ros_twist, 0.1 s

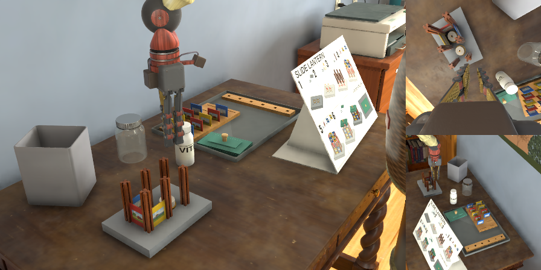R 692 203 175, 0 1 -100, 70 -71 -1, 20. Base. Camera 350 1041 629, 27 -85 -45, -96 -28 -3

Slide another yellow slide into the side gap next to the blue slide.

twist: {linear: {x: 0.018, y: -0.241, z: 0.002}, angular: {x: -0.02, y: 0.02, z: -0.71}}
gripper: {position: 0.020}
cmd_vel: {linear: {x: 0.000, y: 0.000}, angular: {z: 0.00}}
